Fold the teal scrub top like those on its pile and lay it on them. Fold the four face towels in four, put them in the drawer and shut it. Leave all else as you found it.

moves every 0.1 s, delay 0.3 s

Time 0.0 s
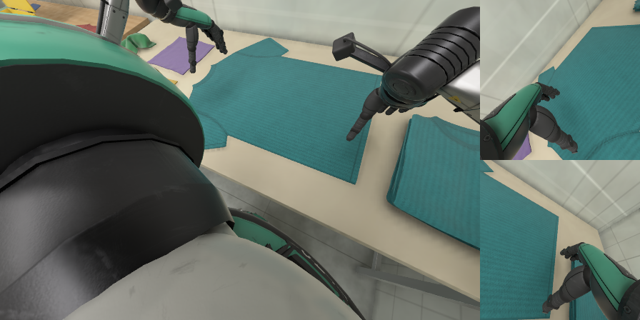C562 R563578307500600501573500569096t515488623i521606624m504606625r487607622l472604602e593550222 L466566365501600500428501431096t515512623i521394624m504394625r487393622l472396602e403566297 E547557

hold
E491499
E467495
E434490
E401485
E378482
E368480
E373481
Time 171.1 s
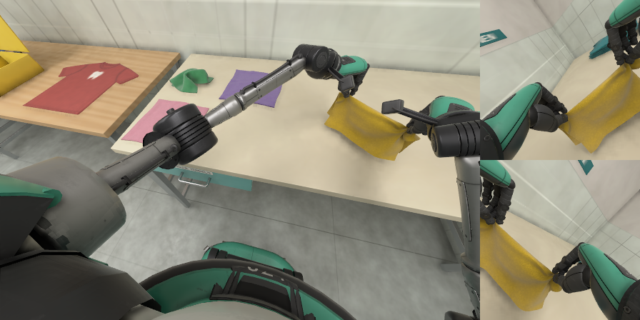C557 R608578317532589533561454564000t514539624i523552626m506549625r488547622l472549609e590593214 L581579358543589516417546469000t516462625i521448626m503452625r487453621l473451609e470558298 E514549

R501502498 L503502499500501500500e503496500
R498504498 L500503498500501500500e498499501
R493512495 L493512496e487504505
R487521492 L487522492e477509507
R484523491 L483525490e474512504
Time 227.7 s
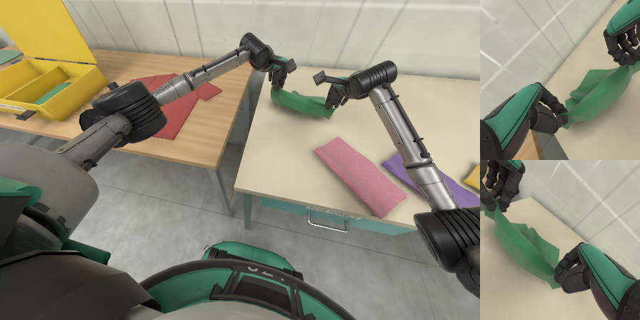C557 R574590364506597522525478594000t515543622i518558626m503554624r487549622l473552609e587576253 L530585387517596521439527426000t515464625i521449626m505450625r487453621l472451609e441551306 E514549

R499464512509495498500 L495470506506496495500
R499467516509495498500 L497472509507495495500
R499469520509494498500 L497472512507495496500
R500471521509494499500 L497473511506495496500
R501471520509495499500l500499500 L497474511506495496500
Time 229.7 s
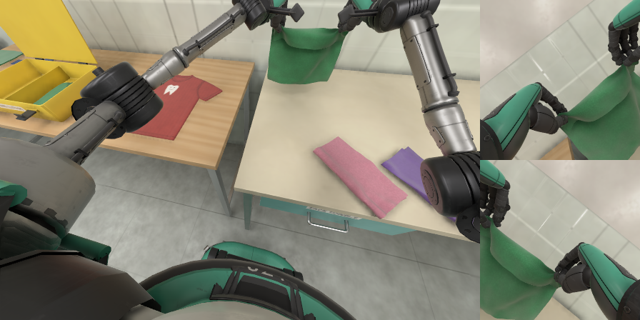C557 R576550396502578563502437578000t515543622i517558626m503554624r487549622l473551609e582558269 L528550408529578556464563431000t516464625i521448626m508449626r487453621l472451609e443545308 E514549

hold
R499500500
hold
hold
hold
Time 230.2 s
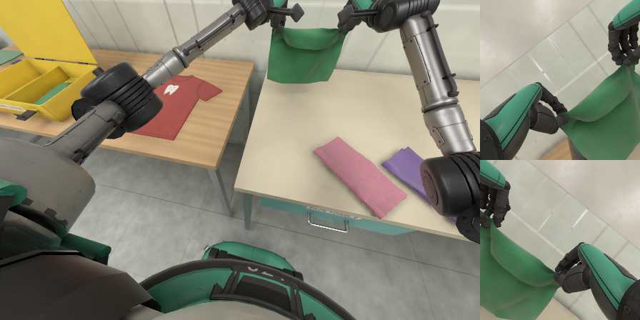C557 R575550396502578563502437578000t515543622i517558626m503554624r487549622l473551609e582558269 L528550408529578556464563431000t516464625i521448626m508449626r487453621l472451609e443545308 E514549

hold
hold
hold
hold
hold
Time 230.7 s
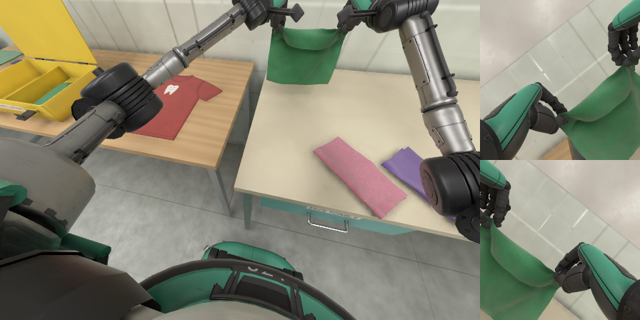C557 R575550396502578563502437578000t515543622i517558626m503554624r487549622l473551609e582558269 L528550408529578556464563431000t516464625i521448626m508449626r487453621l472451609e443545308 E514549

hold
hold
hold
hold
hold
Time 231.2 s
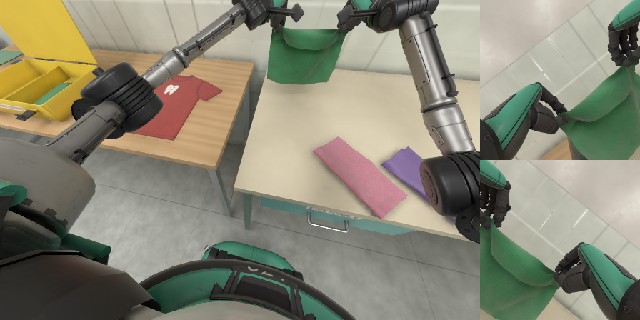C557 R575550396502578563502437578000t515543622i517558626m503554624r487549622l473551609e582558269 L528550408529578556464563431000t516464625i521448626m508449626r487453621l472451609e443545308 E514549

hold
R502501507502500500500 L502501508501500499500e506496501
R504503515503500500500 L504503516503500498500e514495501
R505506519504500500500 L505505519504500498500
R504507518504500500500 L504507518503500499500
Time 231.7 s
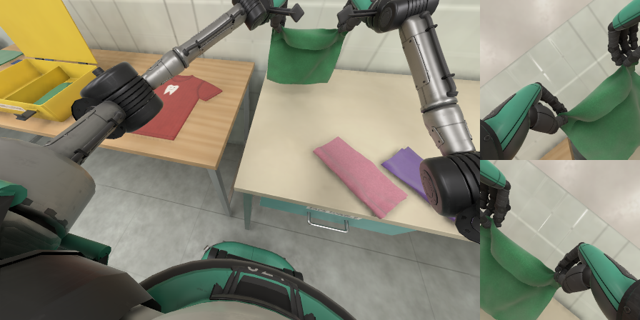C557 R576550397502577564502436577000t515543622i517558626m503554624r487549622l473551609e582558269 L528550409529577556464564431000t516464625i521448626m508449626r487453621l472451609e444544308 E514549

R504509514503500500500 L503509515503499499500
R503510510 L503510511
R502513506501500500500 L502514506501500499500
R500516503 L501516503
R499520501499500500500 L499520501499500500500
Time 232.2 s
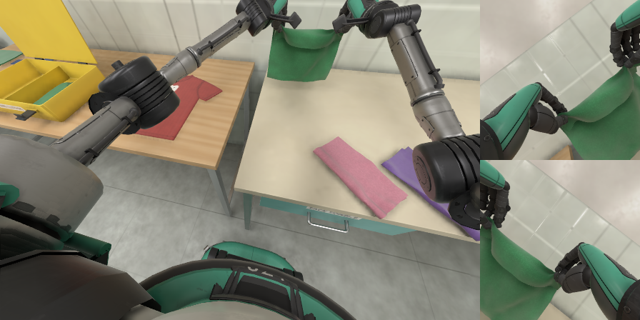C557 R578554406502574567502433574000t515543622i517558626m503554624r487549622l473551609e577553273 L530555418531574560466568434000t516464625i521448626m508449626r487453621l472451609e454543307 E514549

R499521499498500500500 L500520499498500501500
R499518494497500500500 L498518494497500502500
R498515488496500500500 L497515488496500502500
R496513481495500500500 L495513481495500502500
R493512476494500500500e514520484 L494512476495500503500
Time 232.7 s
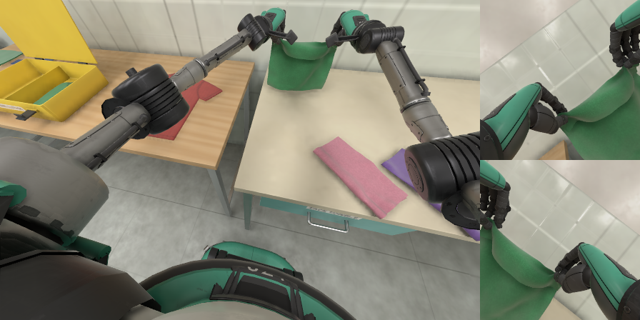C557 R578565406501576566501434576000t515543622i517558626m503554624r487549622l473551609e576556272 L530565418530575558465566433000t516464625i521448626m508449626r487453621l472451609e456546306 E514549

R493512475493500500500 L493513475494500503500
R494513475493500501500 L494513475494500503500
R495514477493500501500 L494514476494500503500e480505499
R494515478493500500500 L494515478494500503500
R494515479493500500500 L494515479493500504500
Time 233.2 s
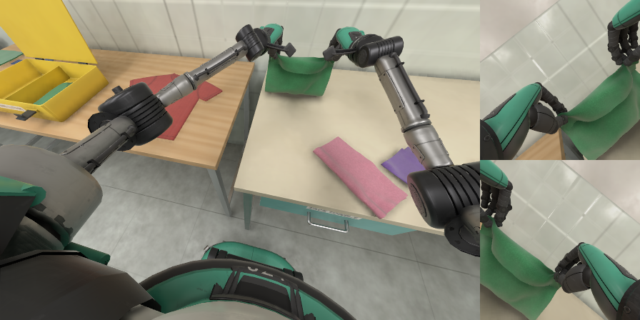C557 R575572394501582557502443582000t515543622i517558626m503554624r487549622l473551609e582566265 L527573406526582551463557427000t516464625i521448626m508449626r487453621l472451609e444554305 E514549

R494515479493500500500 L495516478493500504500
R495515479493500500500 L495515478494500503500
R495515479493499500500 L495516479494501503500
R495516479492499501500 L495516479493501503500
R495516479492500501500 L495516479493500504500
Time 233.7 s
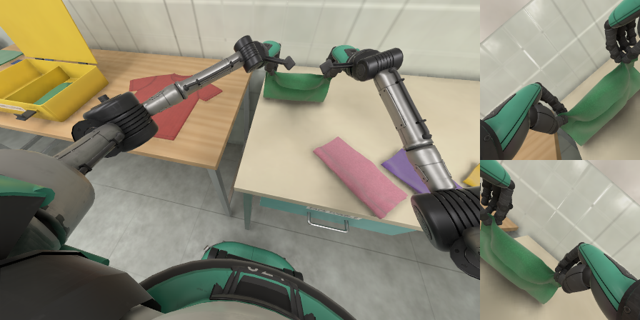C557 R571582380502589545502455589000t515543622i517558626m503554624r487549622l473551609e585573258 L524582393521589541460546421000t516464625i521449626m508449626r487453621l472451609e435557304 E514549

R495515479492500500500 L495516479493500504500
R495516480492500500500 L495516480493500504500
R494516481492500500500 L495515480493500504500
R494515481492500500500 L495515480492500504500
R495514480492500500500 L495514481492500504500e494499499
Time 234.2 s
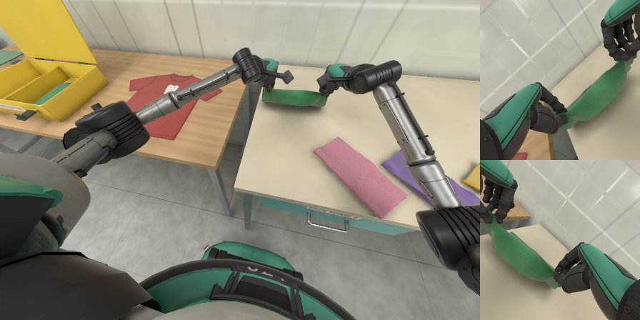C557 R568591369501595532502468595000t515543622i517558626m503554624r487549622l473551609e588577252 L521591381515595529457532416000t516464625i521449626m508449626r487453621l472451609e431560302 E514549

R495512480491500500500 L495512480492500504500
R495510479491500500500 L494509479493500504500
R494508477491500501500 L494508477493500504500
R494507476491500501500 L494507476492500504500
R494506478492500500500 L494506477492500504500
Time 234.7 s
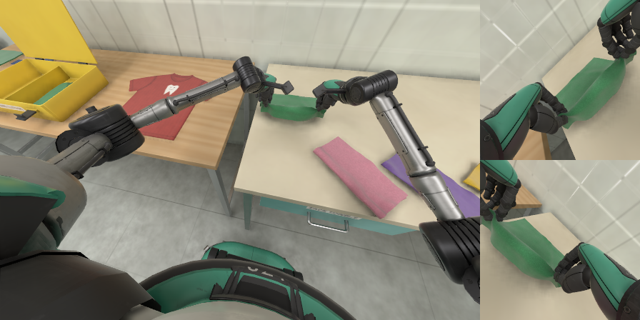C557 R566597358501598519502481598000t516543622i517557626m503554624r487549622l473551609e589579248 L518598371509598517455519413000t515465625i521449626m508449626r487453621l472451609e427560301 E514549

R495506483492500500500 L496506482492500504500
R497507489492499500500 L498508489492500504500
R499512496492499500500 L500512497493500504500
R501516502492500500500 L500515503494500503500
R501516506494500500500 L502515506495500502500
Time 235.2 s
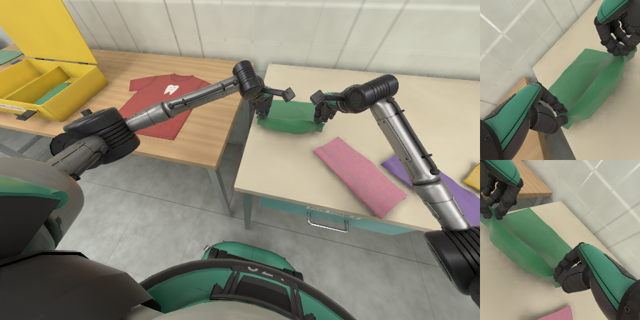C557 R563602348500600502502497600000t516543622i517557626m503554624r487549622l473551609e590580246 L516603360501600502455502411000t515465625i521449626m508450626r487453621l472451609e426561301 E514549

R501514507496500500500 L502515507497500502500
R502512509 L502513508498500501500
R503511509 L502511509
R502507506 L502506506
hold
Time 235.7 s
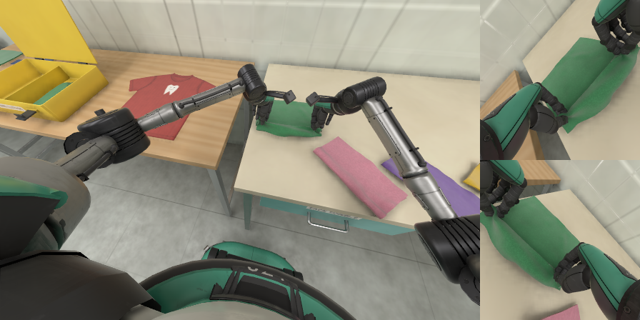C557 R564610351500600494502506600000t516543622i517557626m503554624r487549622l473551609e587579250 L516611363498600495455494411000t515465625i521449626m508450626r487453621l472451609e431562301 E514549

hold
hold
Rt503527486m501492497l500501500 Lm497510495r500499500
Rt502516493i503487495m501499499r500507501l498507501 Lt502475489i499510496m496503497r499492501l498494502
R500501500499500500500t500493500i502506499m501513501r500517501l498516502 Lt500499498i500491501m496486500r499480502l498483502
Rt499476502i503518500m501519501r499527501l499524500 Lt500517500i500476500m499473501r500471502l500477501
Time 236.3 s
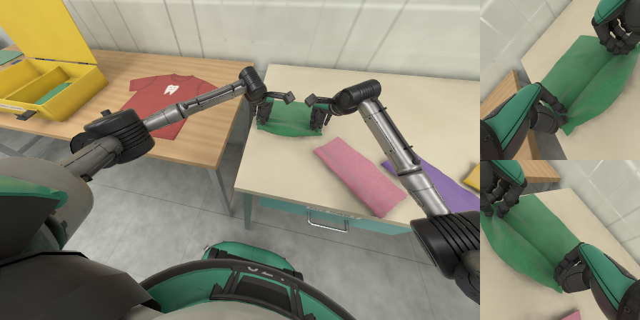C557 R564611352500600495502505600000t516543622i517557626m503554624r487549622l473551609e586579251 L517612364498600495455494411000t515465625i521449626m508449626r487453621l472451609e433562301 E514549

R500500500500500500500t497472502i501520499m500517500r501518499l501519499 Lt500521500i499476499m499478500r500479500l502478499
Rt498478501i502518499m500517500 Lt500520500i499482498m499487499r501490498l502487498
R500500500t499492500i501511499m500513500r500505499l501505499 Lt500507500i500494499r501497498l501493498
Rt500499500i501507500m500510500 Lm500499500
Ri500503500r500502500 Ll500499500
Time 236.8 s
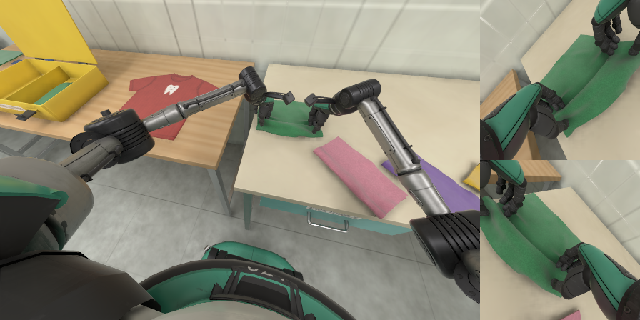C557 R564611352500600494502506600039t515520624i521574625m504572624r488574622l472576610e586579251 L517612364498600495455494411040t515480624i521426626m504425626r487424623l472425610e433562301 E514549

Rt501504500i500502500m500504500r500499500 Lt500499500
Rt501512499i499495501m500498501r500499500l500499500
Rt502520496i499489500m500494500 L500500500
Rt500496501i500495501m500497501r500501500l500501500
Rt499494501r500501500l500501500
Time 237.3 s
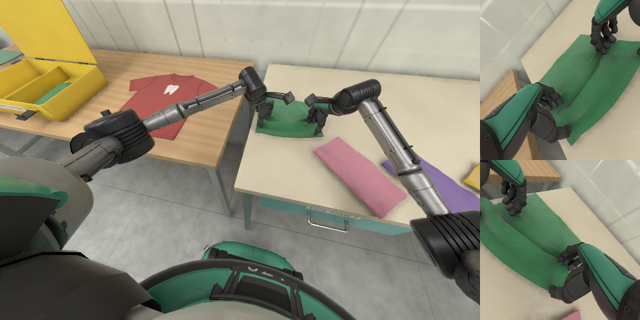C557 R564611352500600494502506600047t515520624i521583625m504583624r487577622l472579609e586579251 L517612364498600495455494411046t515484624i521423625m504423625r488423622l472421609e433562301 E514549

Rt499488502m500498501
hold
R500500500t500496500m500497500 L500499500
R500497500i500499500 L500496500e499495502
R500492500 L500491500
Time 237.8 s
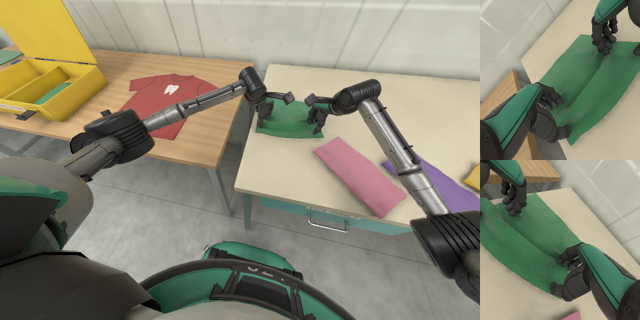C557 R564611352500600494502506600043t515519624i521577626m504578625r487577622l472579609e586579251 L517612364498600495455494411046t515484624i521423625m504423625r488423622l472421609e433563301 E514549

R500484501 L500484501
R501479502 L500479503
R502477508503500500500m500501500 L502477508503501499500
R504477514506500500500e503491507 L504478514505501498500
R505481519 L505481519504500498500
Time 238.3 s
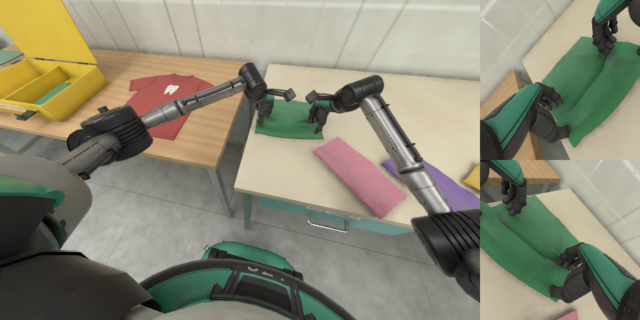C557 R564605352500600494502506600045t515517624i521576626m504576625r487577622l472579609e587577252 L517606365498600495455495411046t515484624i521423625m504423625r488423622l472421609e433560302 E514549

R505487520502500500500 L505488519
R502493513 L504494512
L501498504
R500499499
hold
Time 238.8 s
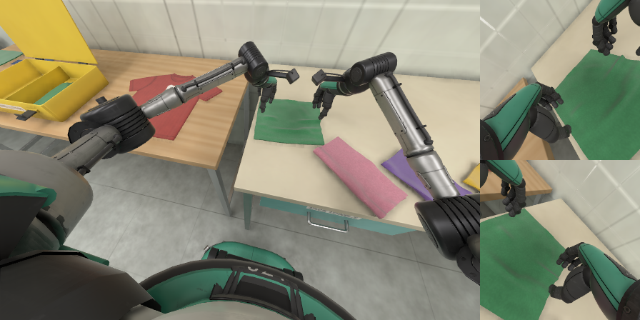C557 R566597361500600500502500600045t515517624i521576626m504577625r487577622l472579609e586572258 L519598373500600500454500411046t515484624i521423625m504423625r488423622l472421609e437556304 E514549

hold
hold
R500505502500499500500 L500505501500499500500
R500510503 L500510501500498500500
R500514505500498500500 L499514501500498500500
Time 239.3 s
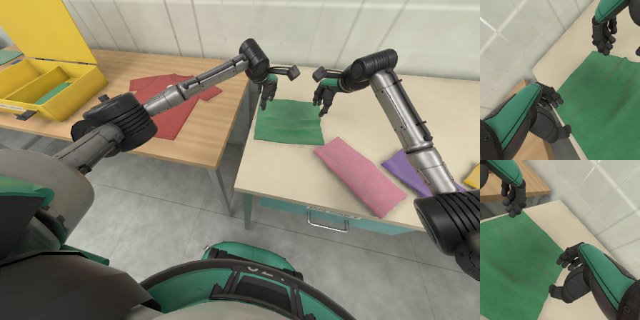C557 R566597361500600500502500600045t515517624i521576626m504577625r487577622l472579609e586572258 L519598373500600500454500411046t515484624i521423625m504423625r488423622l472421609e437556304 E514549

R500516506500498500500 L499516502500498500500
R500517506500497500500 L499518502500497500500
R500518505 L499518501
R500517503500498500500 L499518500500498500500
R500516501 L500516500
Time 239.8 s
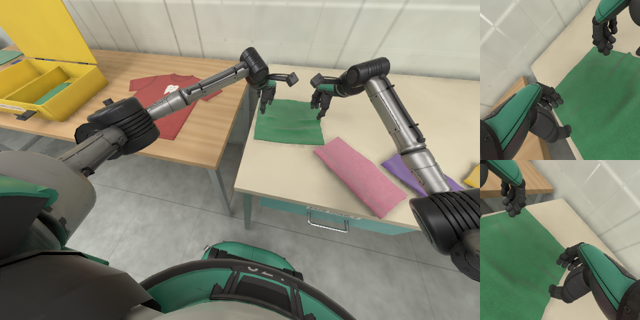C557 R566604364500600500498500600045t515517624i521576626m504577625r487577622l472579609e584573259 L519605374500600500458500409046t515484624i521423625m504423625r488423622l472421609e438559303 E514549

R500515500 L500514500e501502499
R500513500 L500512500
R500507500 L500506500
Ri500501500
hold
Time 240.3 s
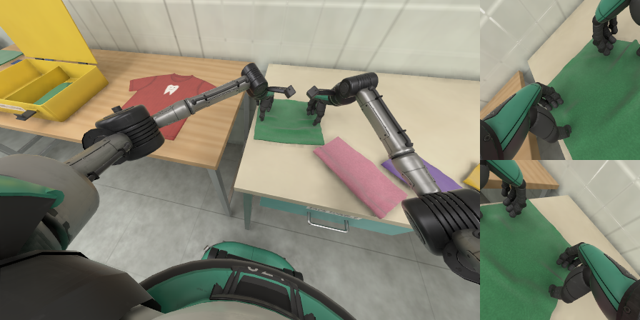C557 R566613365500600500496500600045t515517624i521576626m504577625r487577622l472579609e582574259 L519613375500600500459500409045t515484624i521423625m504424625r488423622l472421609e439561303 E514549

hold
Rt500505500i500495500m500495500r500495500l500494500 Lt500495500i500504500m500505500r500505500l500505500
hold
Ri500495500r500495500l500494500 Li500505500r500505500l500505500
Rt500504500i500495500m500496500r500495500l500494500 Lt500496500i500504500m500504500r500505500l500505500
Rt500504500i500495500m500496500r500495500l500495500 Lt501496500i500504500m500504500r500505500l500505500
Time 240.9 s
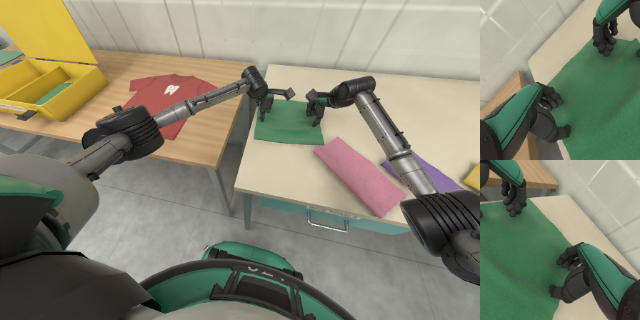C557 R566613365500600500496500600041t515518624i521574626m504574625r487575622l472576609e582575259 L519613375500600501460501409042t515482624i521425625m504425625r488425622l472424609e439561303 E514549

Rt500504500i500494500m500496500r500495500l501495500 Lt501496500i500504500m500504500r500505500l500505500
Rt500504500i500494500m500496500r500495500l501495500 L499505500t501496500i500504500m500504500r500505500l500505500
Rt500505500i500494500m500496500r500495500l500495500 Lt500495500i500504500m500504500r500505500l500505500
Rt500505500i500494500m500496500r500495500l500495500 Li500504500m500504501r500505500l500505500
Rt500505500i500493500m500496501r500495500l500495500 Lt500495500i500504500m500504501r500505500l501506500
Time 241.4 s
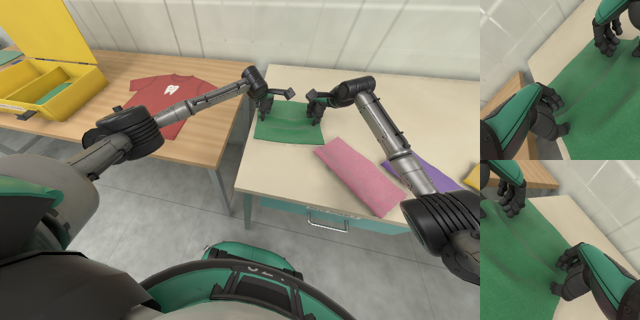C557 R566613365500600500496500600030t515523624i521567626m504568625r487567622l472567609e582575259 L519613375500600501459501409031t515478624i521431625m504431625r488433622l472431609e439561303 E514549

Rt500505500i500493499m500496500r500495500l500495500 Lt500495500i500504500m500504500r500505500l501506500
Rt500505500i500492499m500495500r500495500l500495500 Lt501495500i500504500m500505500r500505500l500505500
Rt500505500i500493500m500495500r500495500l500495500 Lt501495500i500504500m500505500r500505500l500505500
R501504499t500506500i500494500m500495500r500494500l500495500 Lt500495500i500504500m500504500r500505500l500505500
Rt500506500i500493499m500495500r500494500l500495500 Lt500494500i500504500m500505500r500505500l500506500
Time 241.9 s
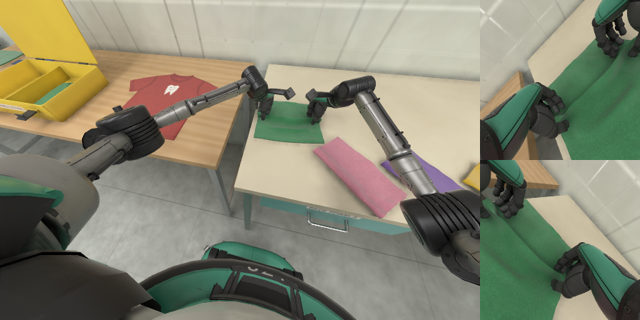C557 R566613365500600500496500600016t515530625i521559626m504561625r487559622l472559609e582575259 L519613375500600501459501409020t514472624i521436625m504437625r488441622l473440609e439561303 E514549

Rt500506500i500492498m500495500r500494500l500495500 Lt500494500i500504500m500505500r500505500l500506500
Rt500507499m500495500r500494500l500496500 Lt500494500i500505500m500505500r500505500l500505500
Rt500503499i499498499m500494499 Lt500493500i500505500m500505500r500505500
Ri499498499m500493499 Lt500497499i500505500m500501500
Rt501510497i499494498m500497498 Lt500498499i500506500
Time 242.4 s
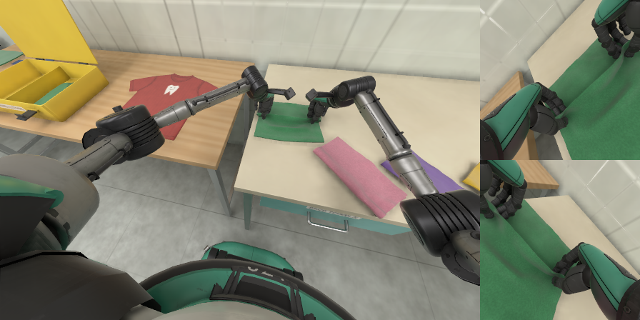C557 R566613365499600500496500600005t515534626i522553626m504555626r487550622l472551609e582575259 L519613375500600500459501409008t515466625i521442625m504443626r488449622l472449610e439561303 E514549

Rt502524492i498487495m500495497 Li500507499
Rt504536484i498481491m500492494 Lt500495499m500501499r500500499
Rt505539481i498479490m501490494 Lt501482494i499509496m500505498
Lt503469488i498515494m500508497
Rm501489495 Lt505461481i497520490m500510495
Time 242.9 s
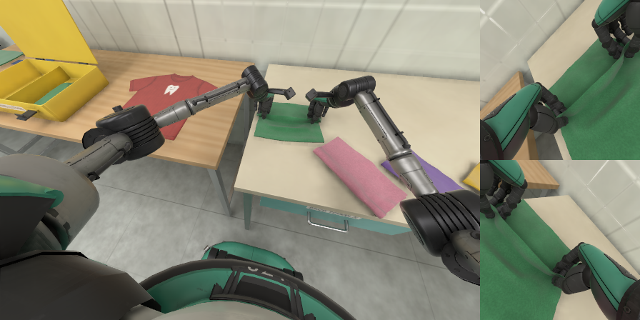C557 R566613365499600500496500600003t514535625i520552626m504553626r487547622l472549609e582575259 L519613375501600501459501409005t515466625i522448626m504445625r488453622l472451609e439561303 E514549

hold
Ri498478490 Lm501510495r500501500
hold
Li497521490
hold
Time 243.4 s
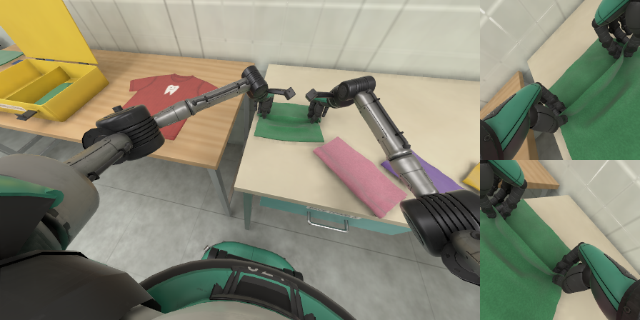C557 R566613365500600500496500600002t515536625i522552626m504554626r487547622l472549609e582575259 L519613375501600500459501409001t515463625i522447626m504446625r487453622l472451609e439561303 E514549

hold
R501498500500500499500 L499499501500500500500
R501492500 L498492500
R501486500501500500500 L499486500
R501481500 L500481500501500500500
R501480499501500500500 L500479499502500500500
R501479499502500500500 L499479499
R501479499 L499480500501500499500
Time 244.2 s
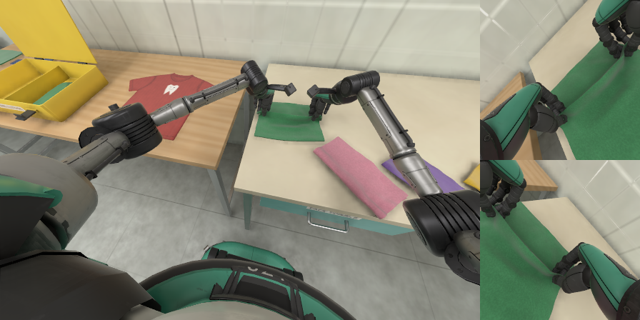C557 R566607365500600501496499600002t515536625i522552626m504554626r487547622l472549609e583574258 L519608374501600501459501409001t515462624i521447626m504446625r487453621l472451609e438560303 E514549

R501479499502501500500 L500480500502500499500
R501477498503502500500 L501478500503501499500
R501476495503502500500 L501475500503503499500
R500475493503504500500 L501474500503505499500e494490503
R500475490504506500500 L502475500503506498500e493490503
